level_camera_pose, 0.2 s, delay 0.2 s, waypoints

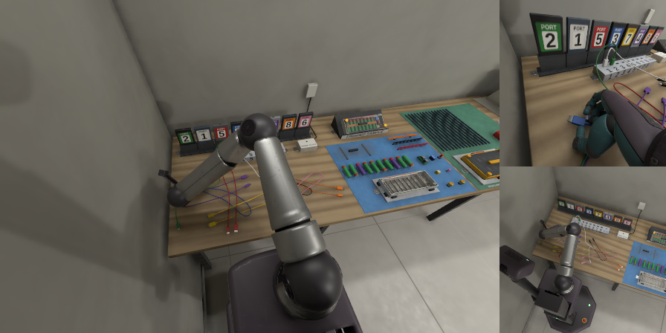R -259 765 486, -38 88 27, 58 0 81, 13, tips 17 28 107, 17 68 108, 6 44 74, -10 40 66, -21 39 60. Base. Camera 762, 0 79 61, 100 0 0
R435691371462588527558500581013t500500500i500500500m500500500r500500500l500500500 B500500500

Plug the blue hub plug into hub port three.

R436691371463588529563500578013i500499500r500500499 B499500500
